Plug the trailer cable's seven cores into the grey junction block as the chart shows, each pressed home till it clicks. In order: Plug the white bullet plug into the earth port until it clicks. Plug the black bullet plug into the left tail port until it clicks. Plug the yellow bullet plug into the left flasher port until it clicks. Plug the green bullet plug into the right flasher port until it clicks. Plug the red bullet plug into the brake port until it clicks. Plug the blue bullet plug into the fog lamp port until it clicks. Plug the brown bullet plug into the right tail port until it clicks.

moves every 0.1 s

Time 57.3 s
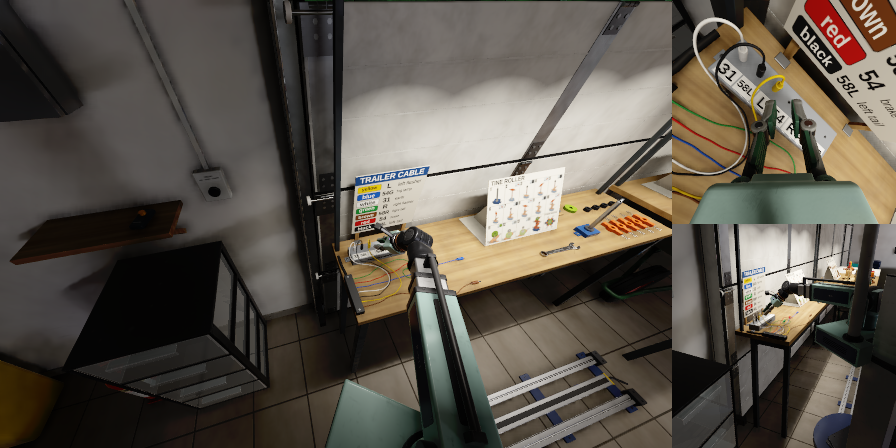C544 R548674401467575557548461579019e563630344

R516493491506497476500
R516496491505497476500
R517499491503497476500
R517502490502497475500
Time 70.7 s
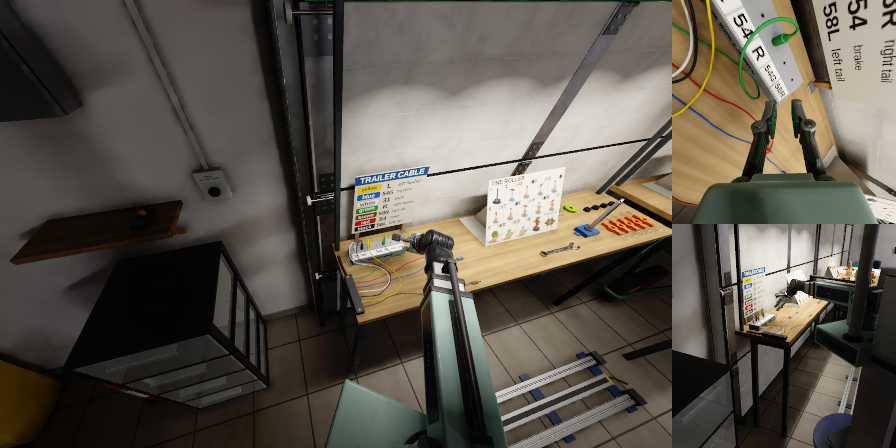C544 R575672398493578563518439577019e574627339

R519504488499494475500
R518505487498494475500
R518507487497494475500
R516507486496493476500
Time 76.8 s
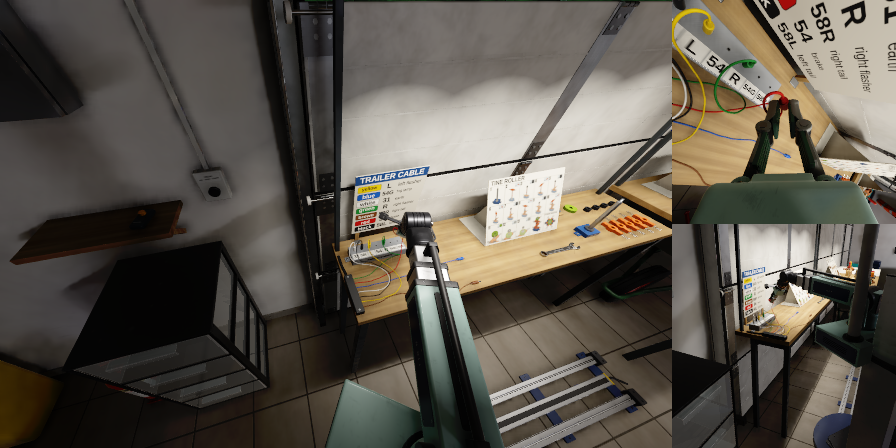C544 R566658405508578562542441569011e560615345

R468499509504511523500
R469503509504511523500
R470508508503511524500
R472513507502510524500
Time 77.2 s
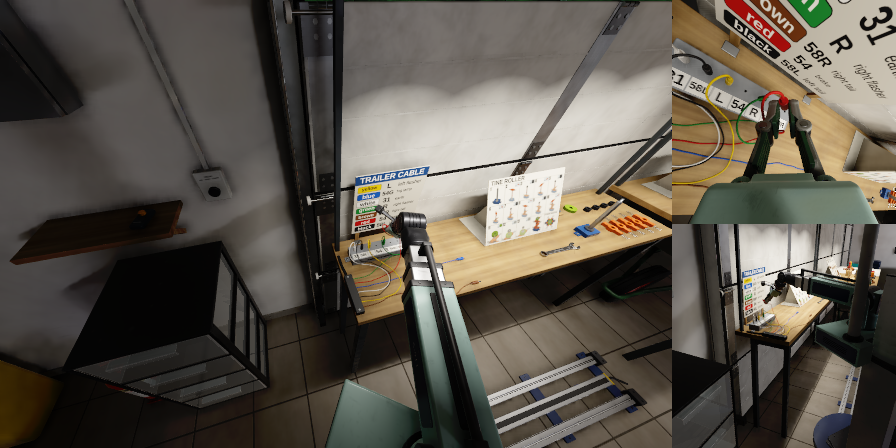C544 R556659408496576565564452560011e557617346

R475519505501510524500
R479523503500510524500
R484527501499509524500
R489528499499509524500
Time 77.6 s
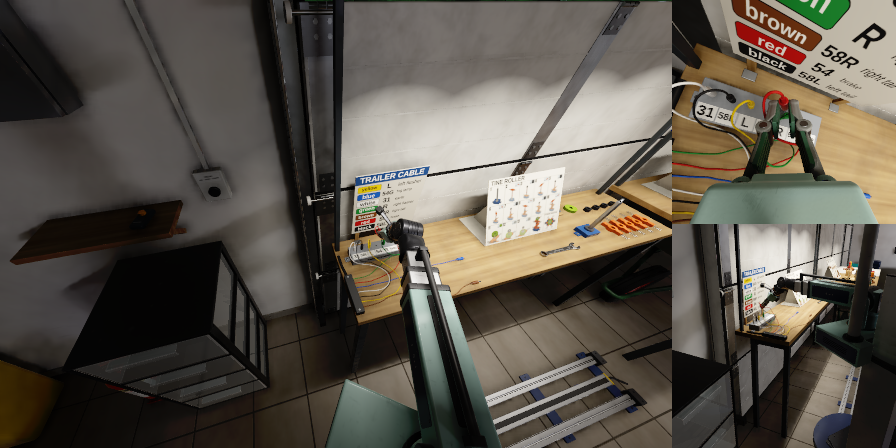C544 R549667409483573566581472552011e557623347

R494527498498509524500
R498525496497508523500
R501521496497506519500
R502518496497505515500
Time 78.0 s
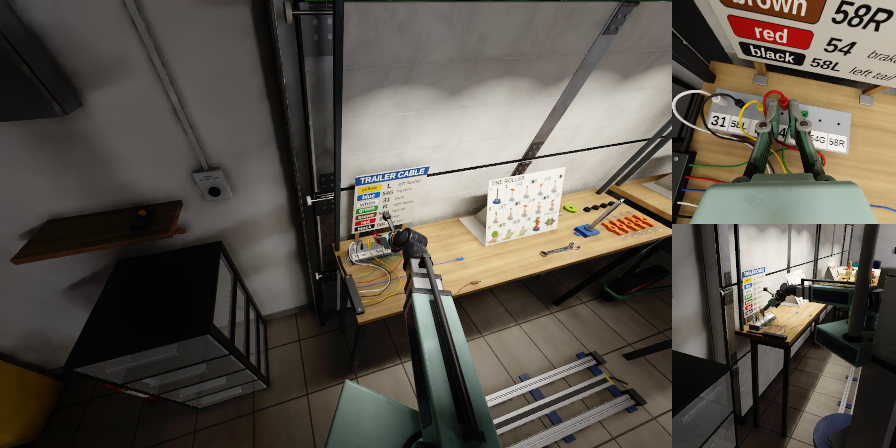C544 R548674408471569566589494545011e561632346

R502513497
hold
R501504499499500501500
R501502499
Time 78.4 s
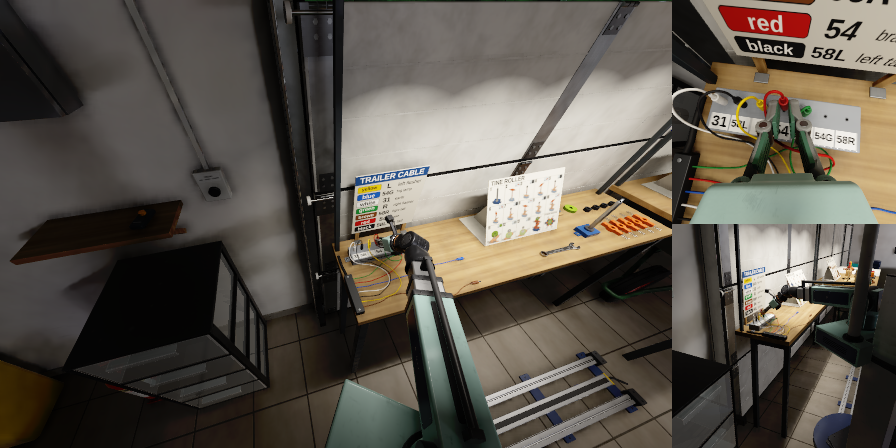C544 R549677407469568566590500543011e563635345

hold
R500501500
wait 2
R499503500499500502500
R499505499498500504500
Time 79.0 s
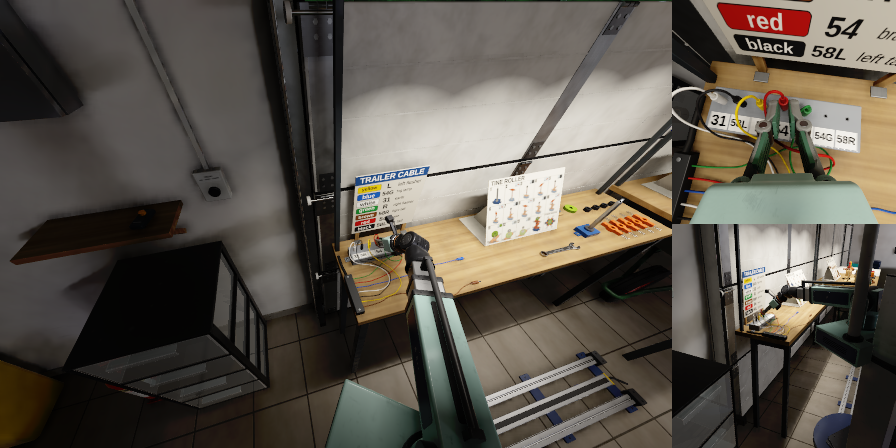C544 R549678407469569566590500543011e564636346

R499506499
R500505500
R500505500
R500505500
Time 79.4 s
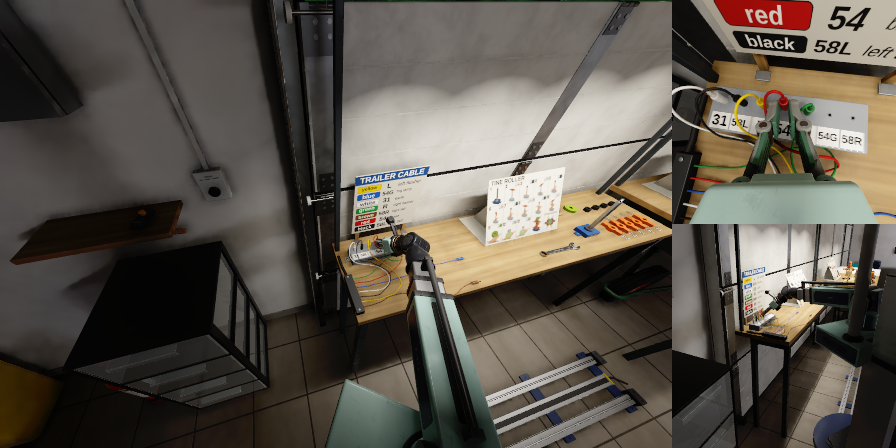C544 R548679407466569565590504543011e564637346

R500505500
R500504500
hold
R500502500499500500500
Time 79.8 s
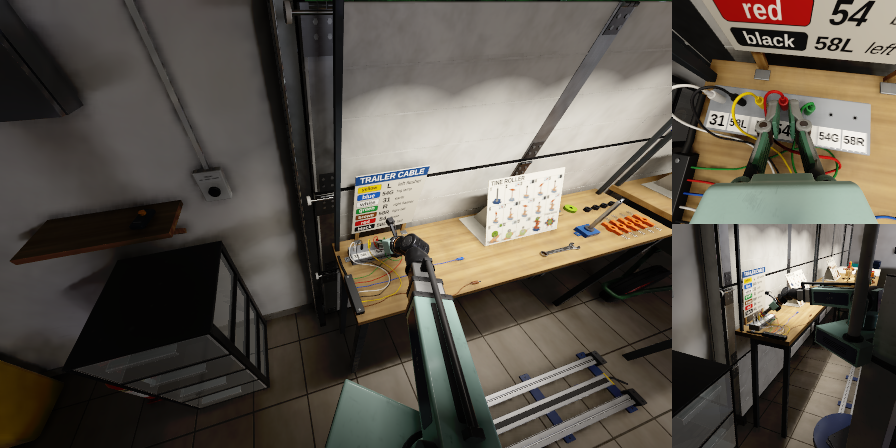C544 R548681407466568565590504543011e564638346

hold
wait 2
R500502500
R500504500
R500506500
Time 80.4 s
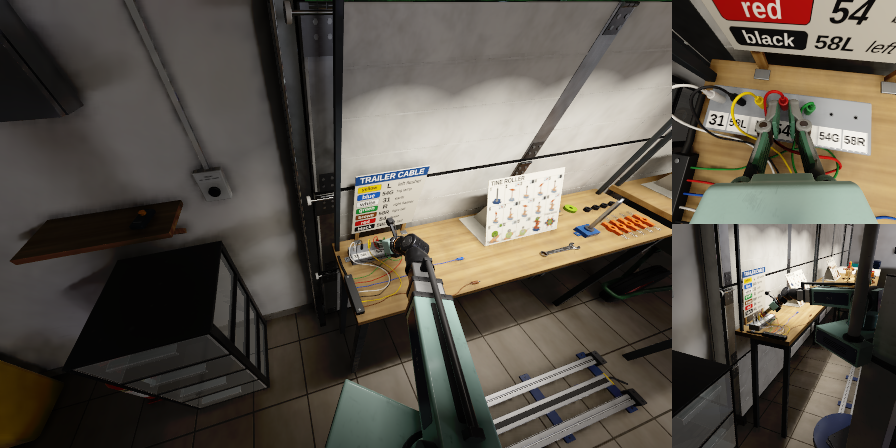C544 R548681407466568565590504543011e564638346

R500508500
R500509500
R500509500
R500510500
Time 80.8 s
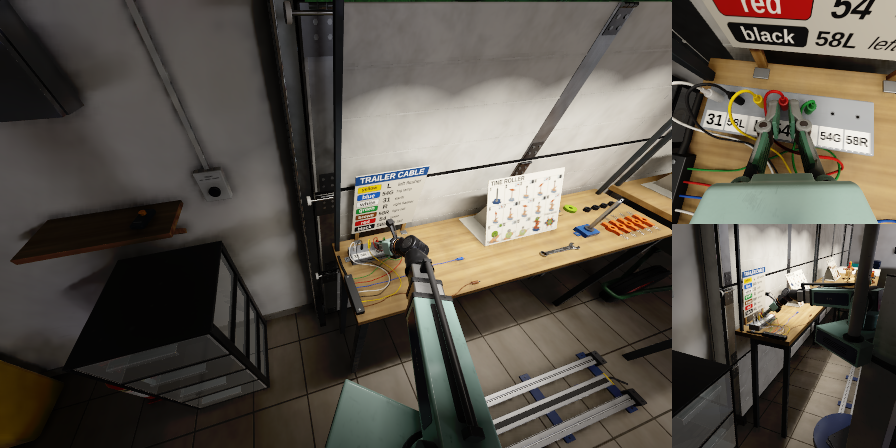C544 R549682408466568565590504543011e565640346

R500511500
R500511500
R500508500
hold
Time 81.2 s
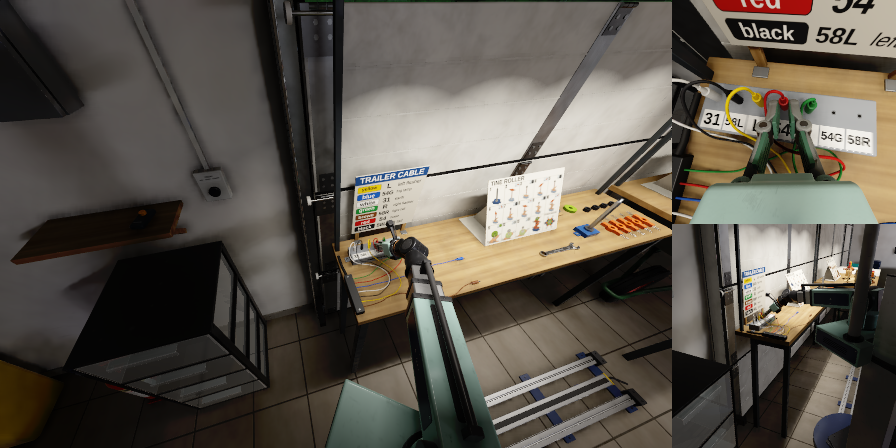C544 R549683408466567566590504543011e565641346

hold
R500505500
R500502500
R500501500
R499500500
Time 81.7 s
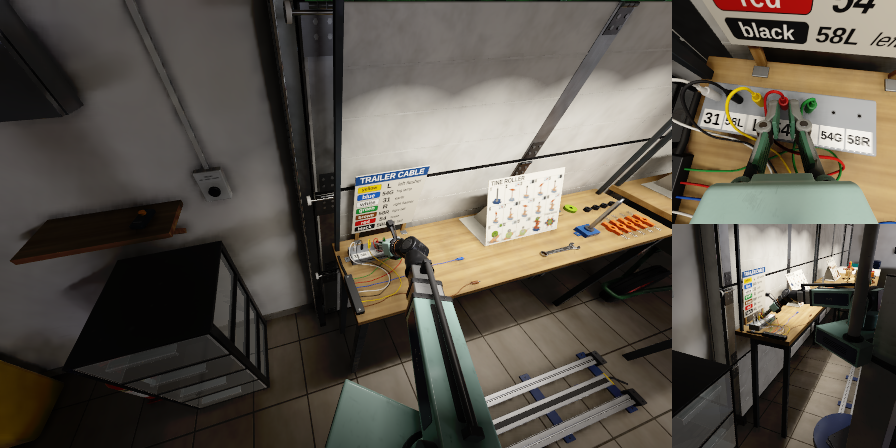C544 R549683407466568565590504543011e565641346

R499499500
hold
hold
R500499500500500500510
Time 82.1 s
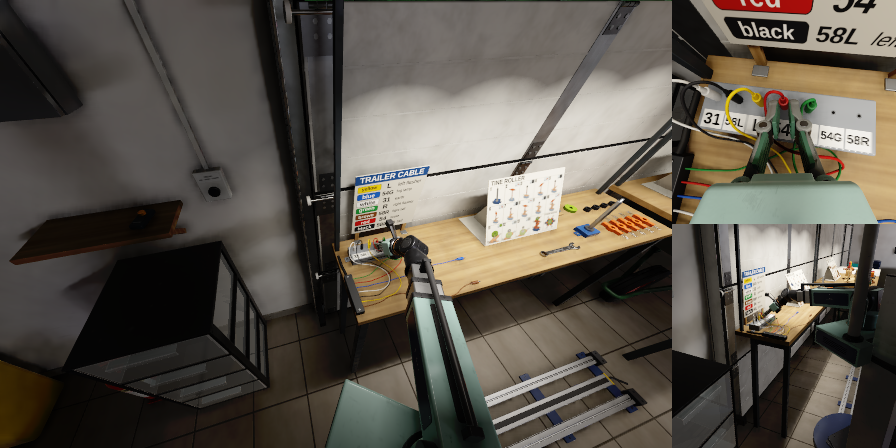C544 R549683407467569564590504543011e564640346

R500499500500500500508
hold
hold
hold
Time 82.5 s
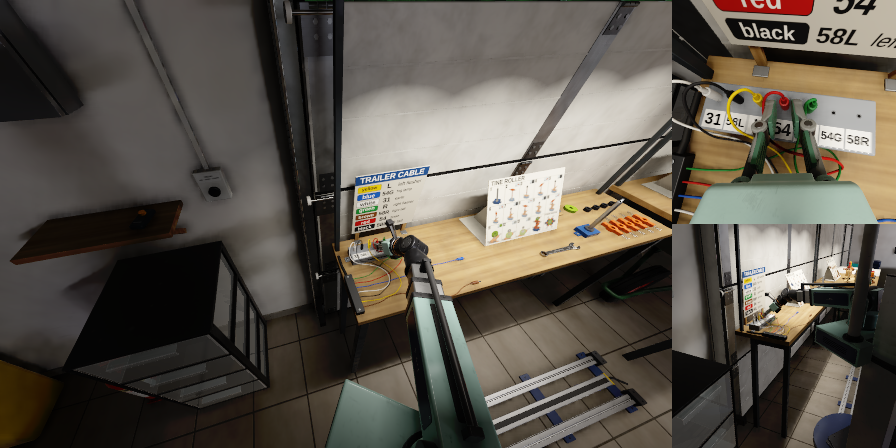C544 R549683407467569564590504543019e564640346

R501498498
R502495496
R505489493
R507484491
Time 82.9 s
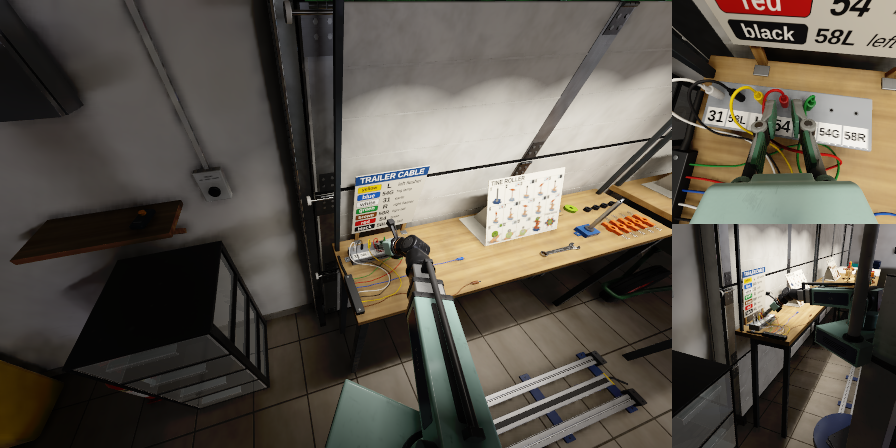C544 R549681406467569564590504543019e565639345

R511479489501499497500
R513475487502499494500
R515473486503498488500
R518471486504497484500
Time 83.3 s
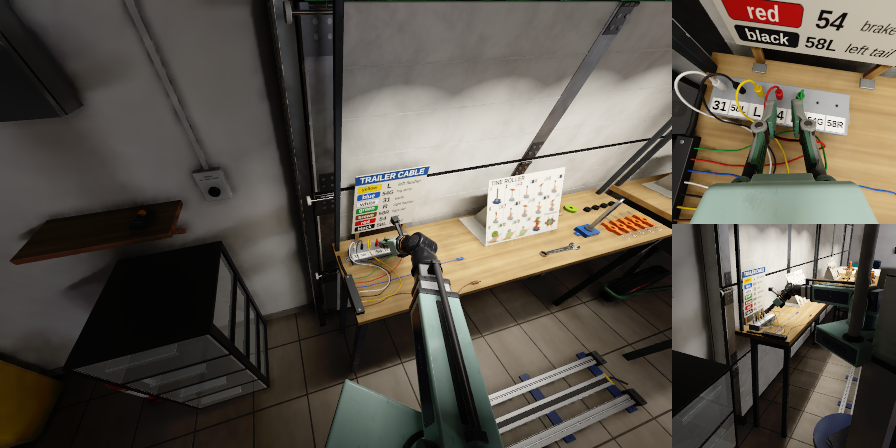C544 R554673402471570565590495544019e566632341

R520471487504496480500
R523471488503495477500
R525473488502495476500
R528476489501495475500
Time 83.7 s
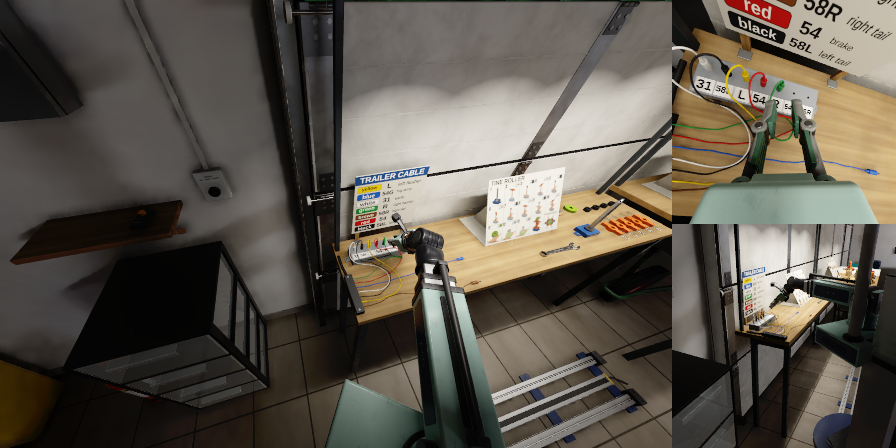C544 R561664398485573566583472549019e566623336

R530480490500495476500
R533484491499494476500
R534489492497493476500
R536493493496493476500
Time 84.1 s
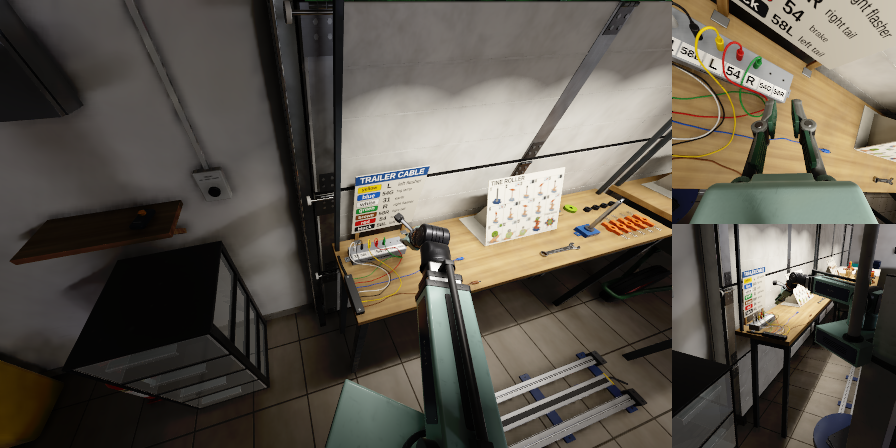C544 R572659395501576565569452555019e567617333

R537498494495493476500
R537502495495493476500
R537506497494493476500
R536509497492493477500
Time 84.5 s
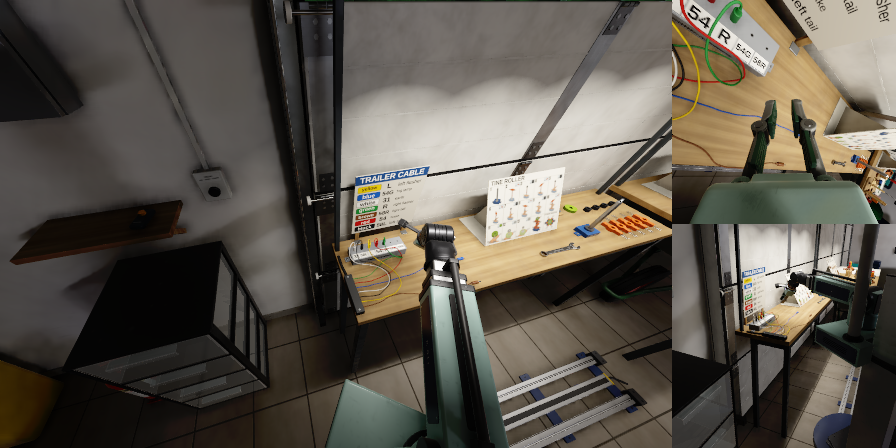C544 R584659393516578561549440563019e569616334

R536512498491492477500
R535515499490492478500
R534517499489492478500
R533518500488492479500
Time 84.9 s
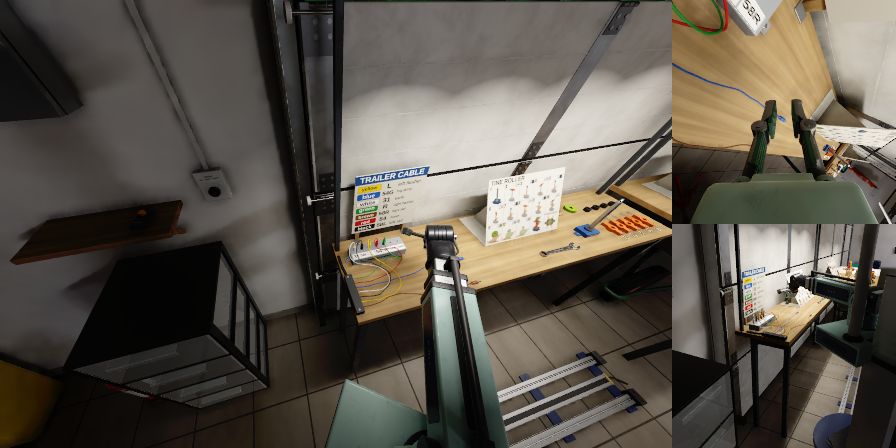C544 R595664393531578554528438574019e572620337

R532519500487493479500
R532520501487493480500
R532521501486493481500
R532522502485492481500
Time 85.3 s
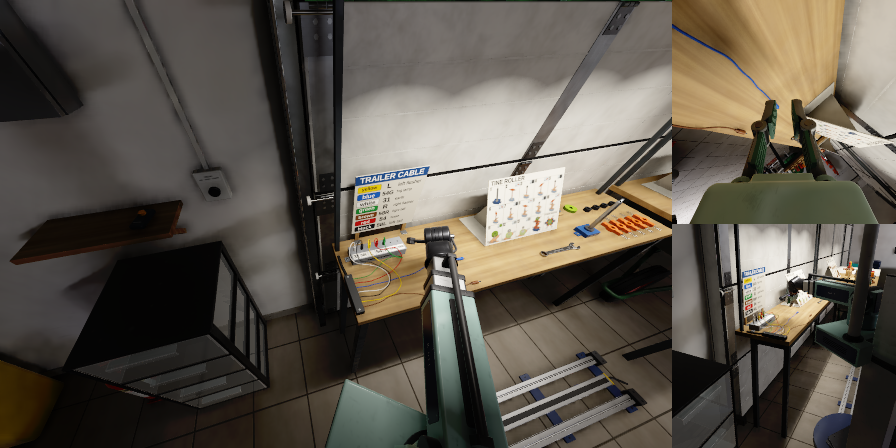C544 R605671393544577546508446584019e575625342

R532522502484493482500
R531522503483493482500
R529521503482493483500
R528521504481493484500
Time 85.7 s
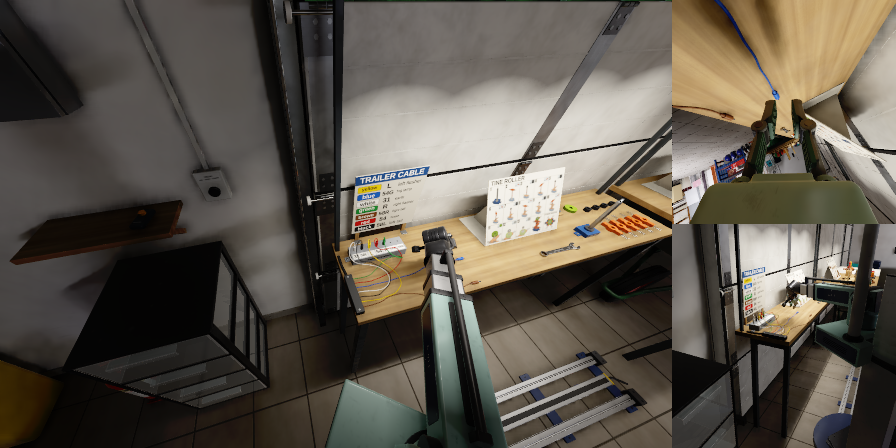C544 R615678394555575535491463593019e578632349

R525519504481494485500
R522517504480494486500
R518514504480495488500
R514511504482495490500
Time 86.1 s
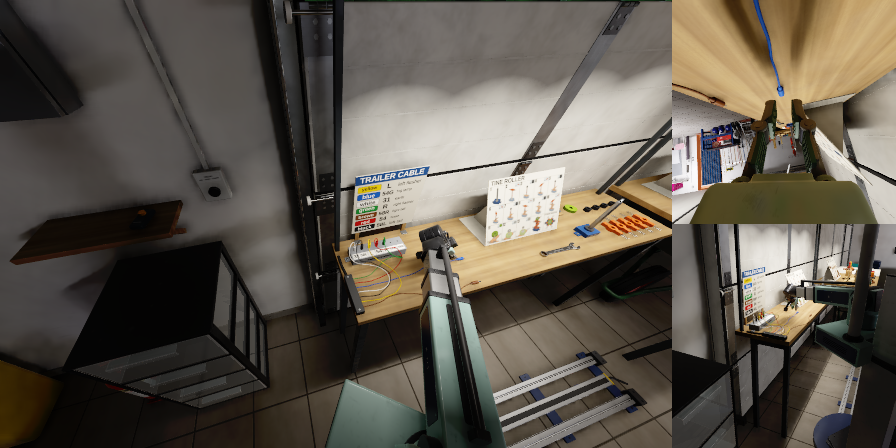C544 R623683395565573523481486597019e580638357

R510509503485497493500
R506506502489498495500
R503503501493499497500
hold
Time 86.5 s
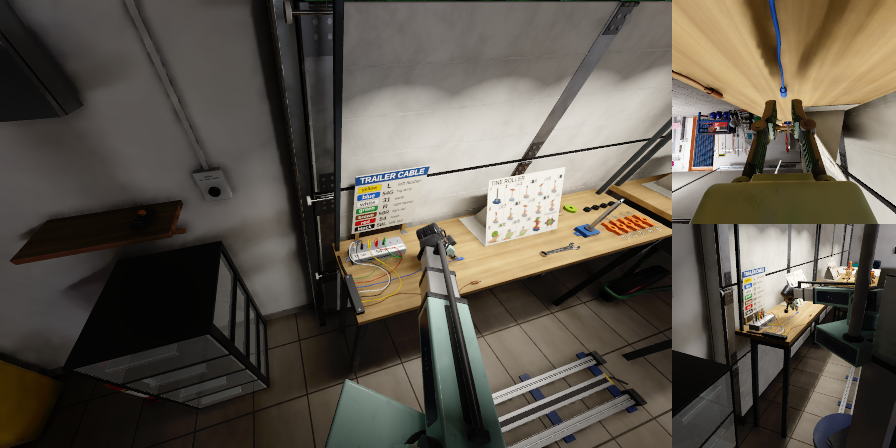C544 R625685396568571516478499598019e580641363

R501501500
hold
hold
hold
R508502502
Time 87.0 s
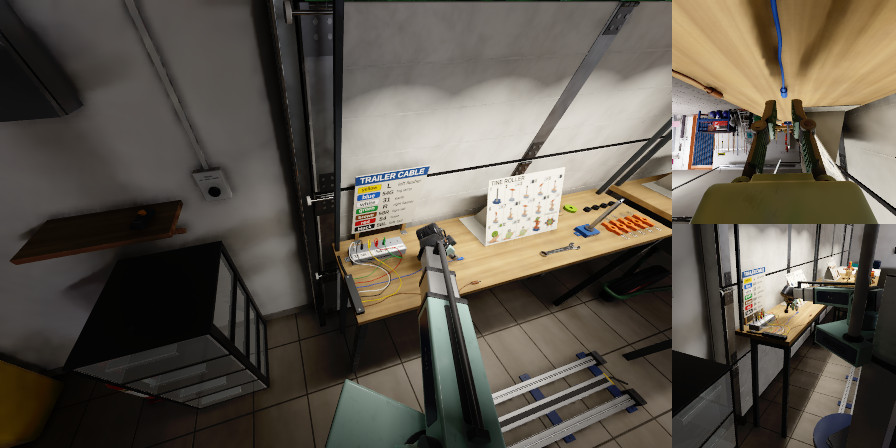C544 R625686396569571515478500598019e580641363

R516505504
R524510506
R527515506
R523518505
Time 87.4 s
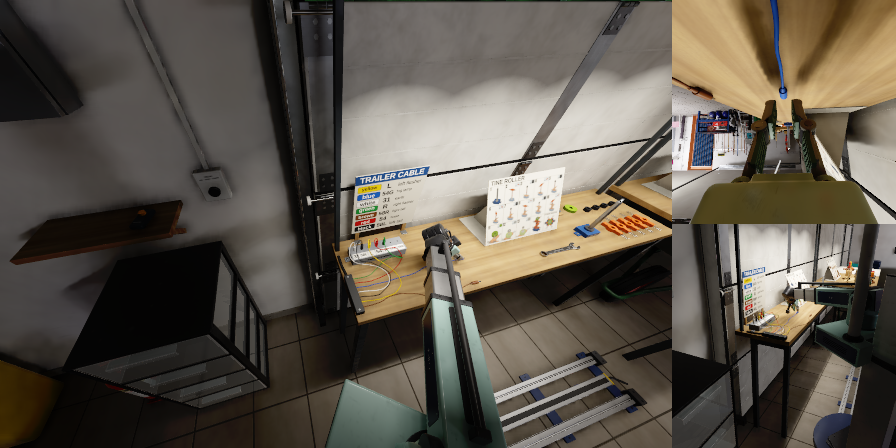C544 R632689398568571515478500598019e586644365

R517519504
R510515503500500499500
R506510501
R503506500
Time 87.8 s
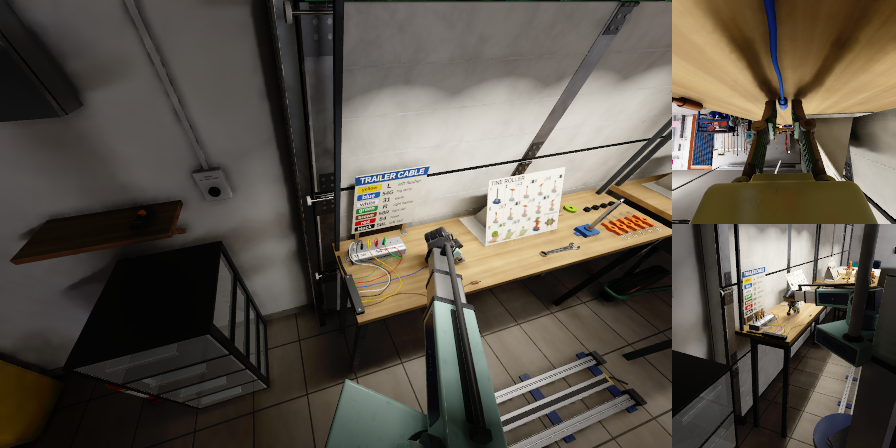C544 R636694398569571515478500598019e589648366

hold
R500502500
hold
R500501500500500500490
R500501500500500500490
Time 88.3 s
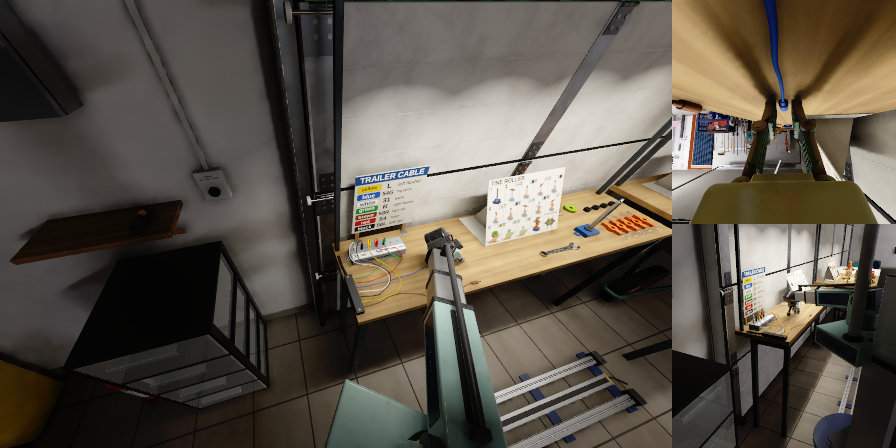C544 R636694398569571515478500598019e589649366

R500501500500500500490
hold
R500501500500500501494
R500501500500500501494
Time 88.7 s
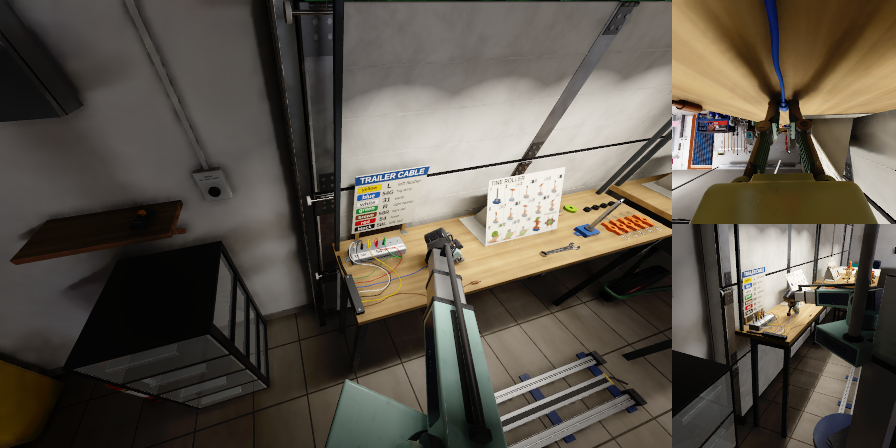C544 R636694398569571515478500598012e589649366

R500501500500500501494
hold
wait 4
R499497500501501501500
R498492500504501502500
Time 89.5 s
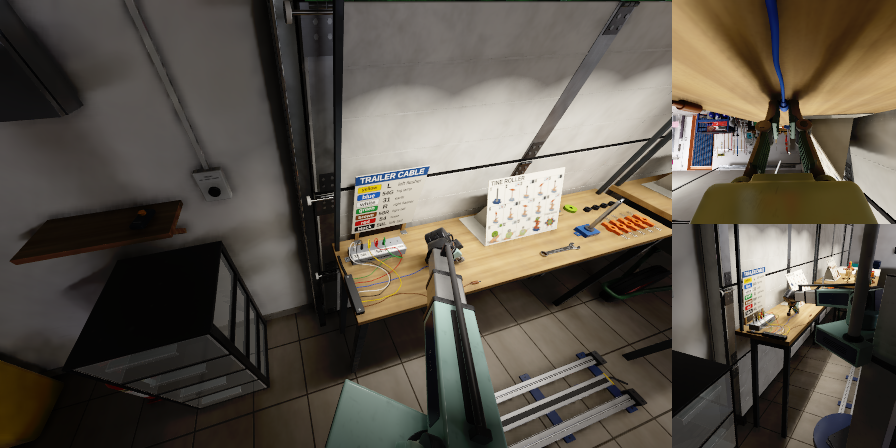C544 R636694398569571515478500598011e590649366

R496484500509500504500
R493478500513500507500
R488473500517500510500
R482470502519501512500
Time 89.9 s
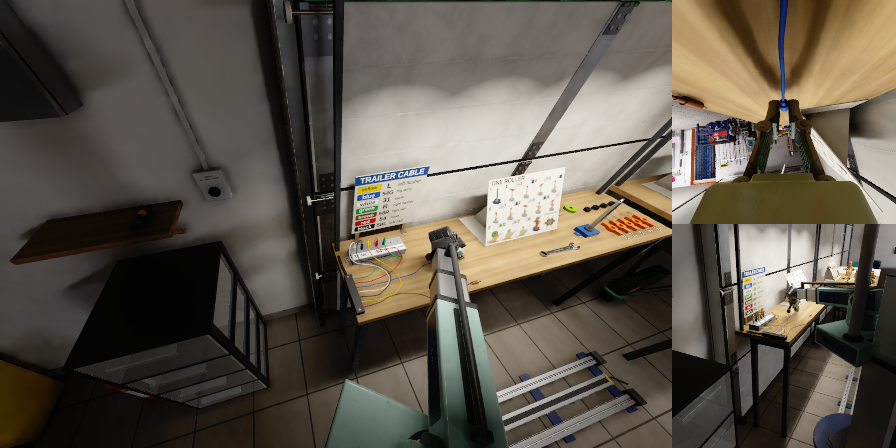C544 R634688398564573524480486597011e590642361

R476470503520501514500
R471470505519501516500
R468473506518501518500
R466475507517502519500
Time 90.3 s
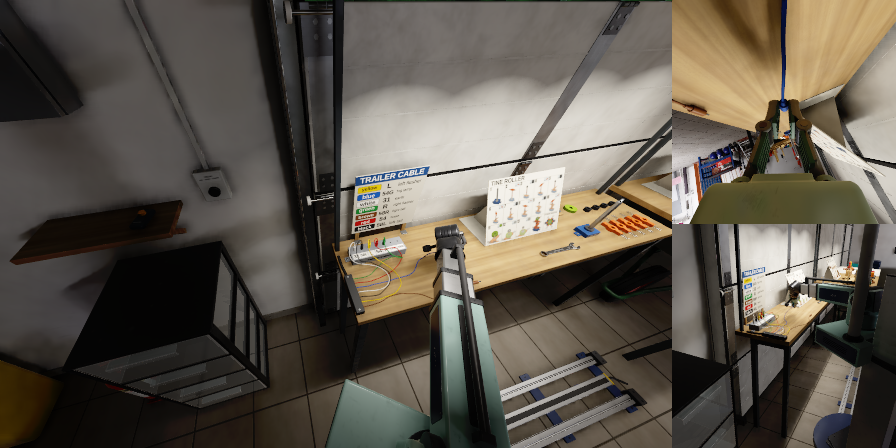C544 R625678400552576539485463592011e588633354

R465478508516502520500
R464479508515502521500
R464481508513502522500
R463483508512503523500
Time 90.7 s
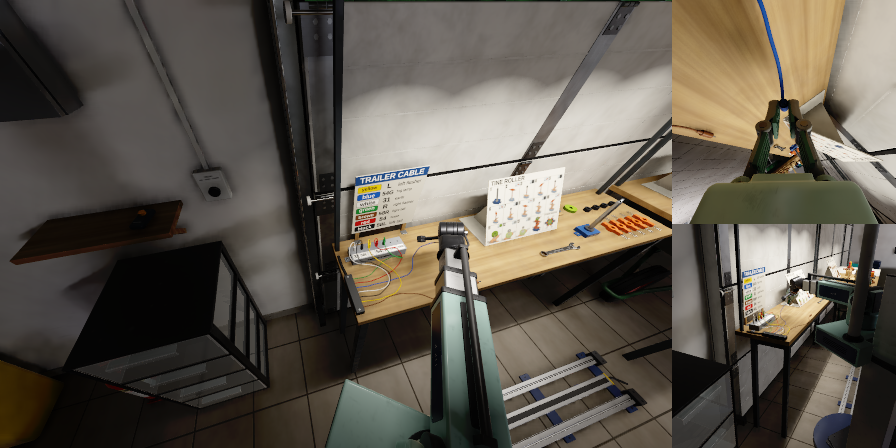C544 R614671402535578551498446584011e586626349

R463485509510503523500
R463486509509503524500
R463488509507503524500
R463490509506503525500
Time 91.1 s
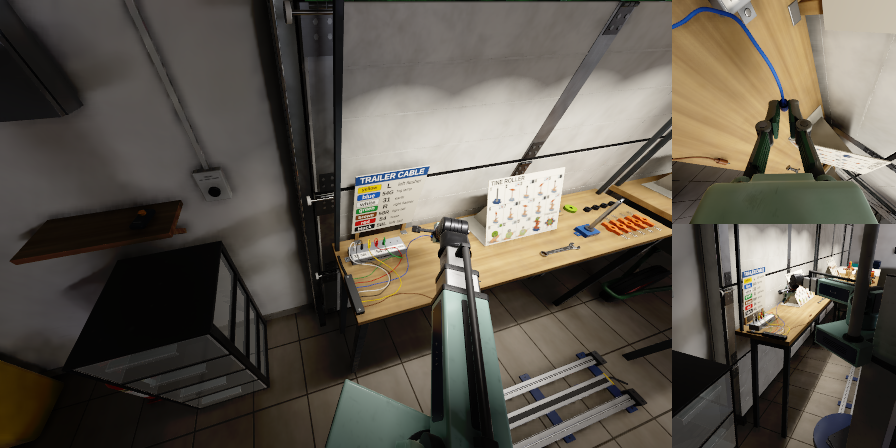C544 R602667405517579558517439578011e585622348

R463492509505503525500
R463494509503502525500
R463496509502502525500
R464498509500502525500
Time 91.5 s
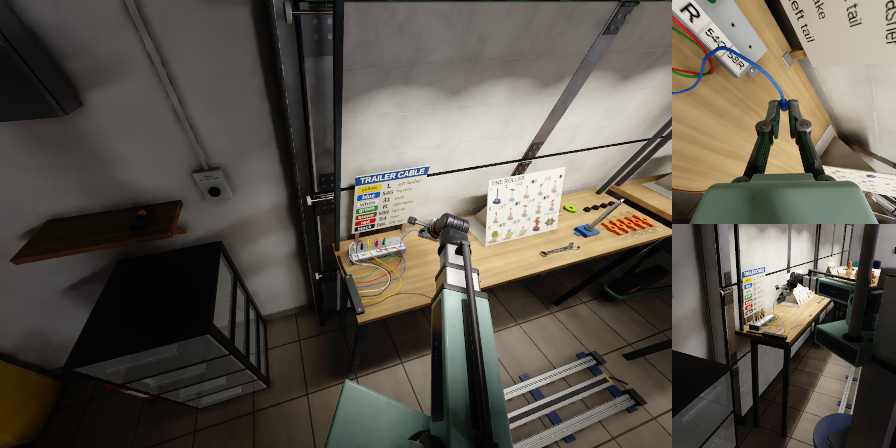C544 R590665408497579562536443574011e584620349

R464500509498502526500
R465503509497502526500
R465507509495502525500
R466510508493502524500
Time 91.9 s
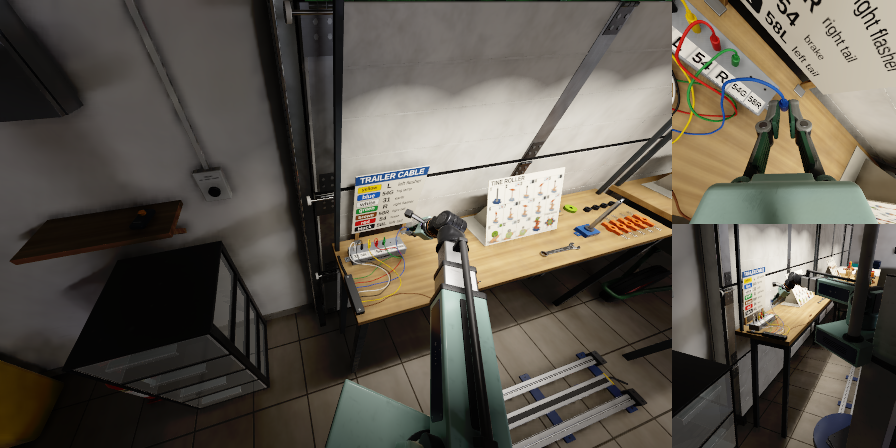C544 R578665411476576560552458574011e585622353

R469514507491502524500
R473518506490501523500
R479521505489500522500
R485521504489500520500
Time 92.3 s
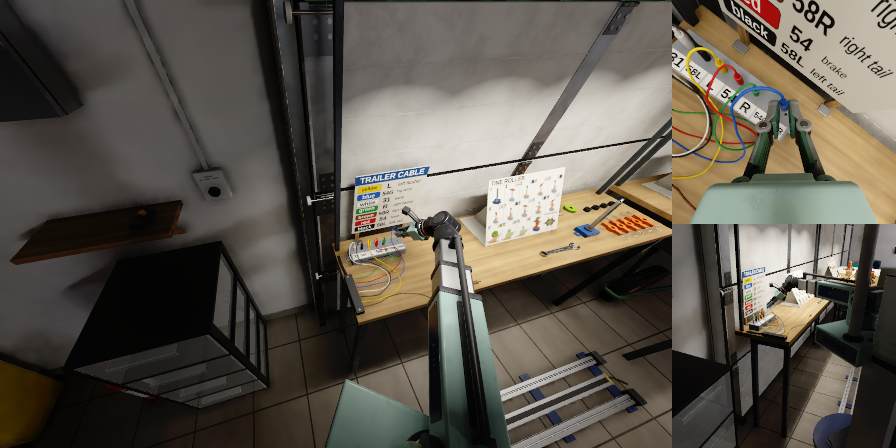C544 R569670413457574553561481577011e586628359

R490520502489500517500
R494518501491500513500
R496514499494500508500
R498509499
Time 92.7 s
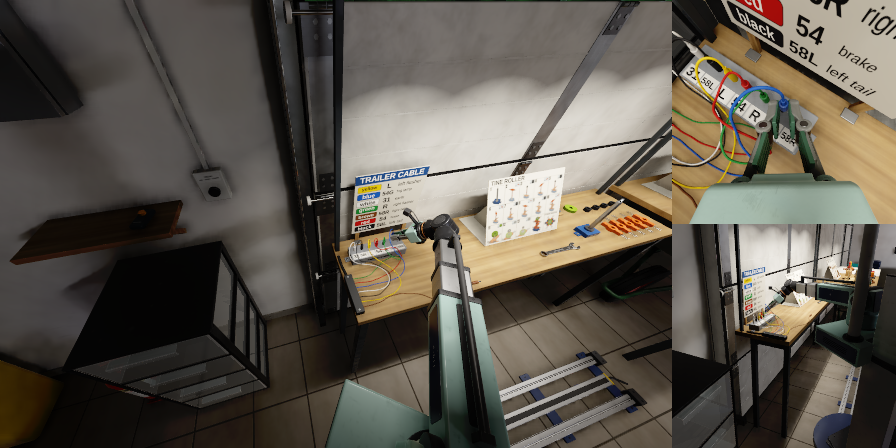C544 R566677414446571545563499578011e590634364

R499505499
hold
hold
hold
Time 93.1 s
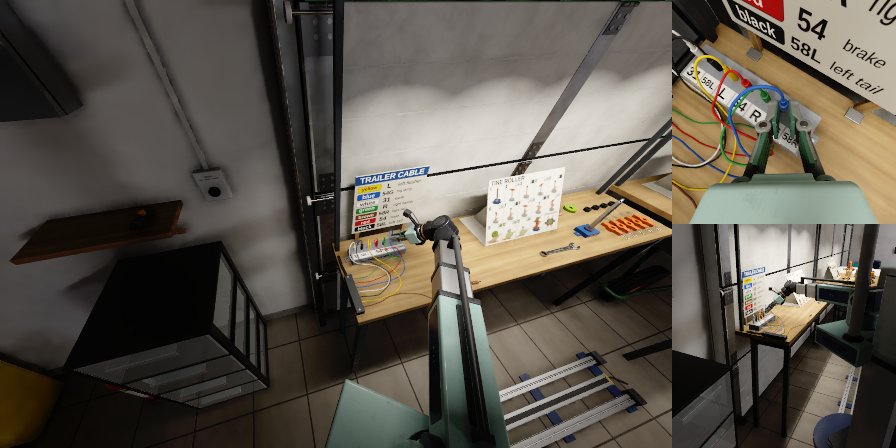C544 R566678413445571545563500578011e590635364

hold
R500501500
R500503500
R500505500
R500506500
R500507500
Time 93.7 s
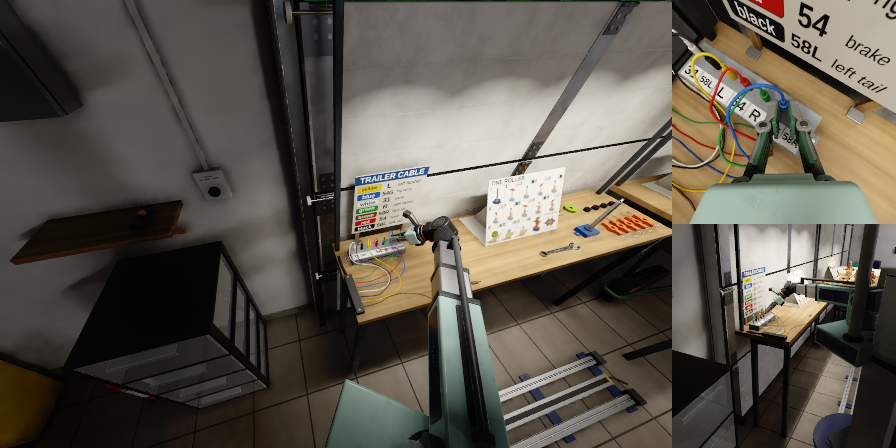C544 R566679413445571544563500578011e590636364

R500507500
R500507500
R500508501
R500509501
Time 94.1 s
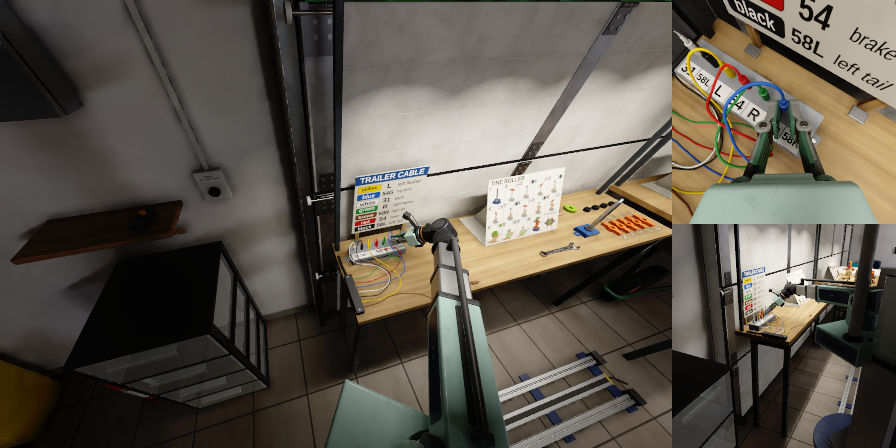C544 R566681413445570545563500578011e590638364

R500509501
R500510500
R500512501
R500512501
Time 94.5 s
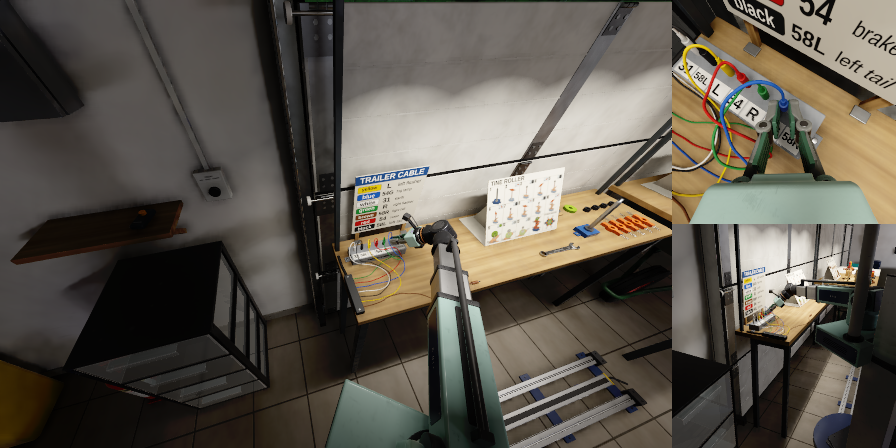C544 R566683414444570545563500578011e590640364

hold
hold
R500504501
R500502501
R500500501
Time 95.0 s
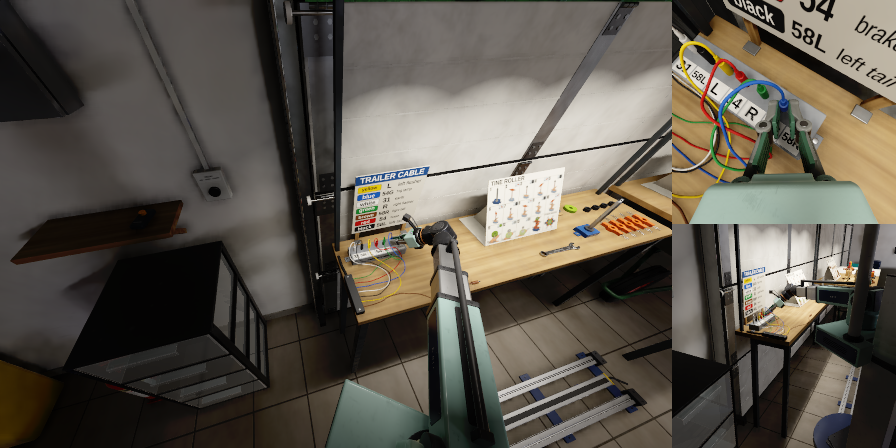C544 R566683413444570545563500578011e590640364

R500499501
hold
hold
hold
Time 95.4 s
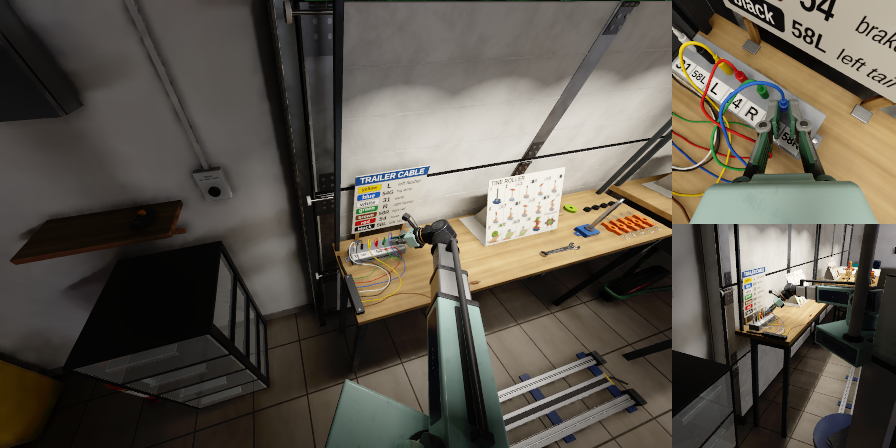C544 R566683413445571544563501578011e590639364

R500499500500500500510
R500499500500500500508
hold
hold
